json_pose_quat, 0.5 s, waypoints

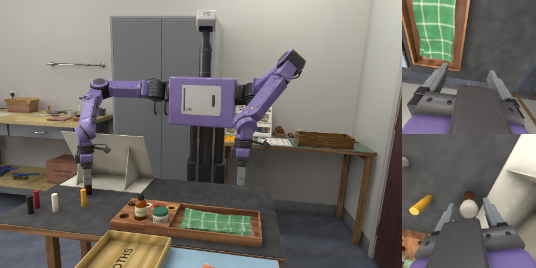R 436 -441 70, 0 0 -100, -85 -53 0, 66. L 453 229 152, 0 0 -100, -100 -3 0, 94. Base. Camera 1502 260 533, -96 -18 -20, -19 98 3
{"right": {"position": [0.436, -0.441, 0.070], "rotation": [0.002, 0.874, -0.485, 0.001], "gripper": 0.066}, "left": {"position": [0.453, 0.229, 0.152], "rotation": [0.002, 0.717, -0.697, -0.001], "gripper": 0.094}, "base": [0.000, 0.000, 0.000]}

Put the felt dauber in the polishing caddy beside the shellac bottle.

{"right": {"position": [0.437, -0.441, 0.070], "rotation": [0.002, 0.874, -0.486, 0.001], "gripper": 0.000}}
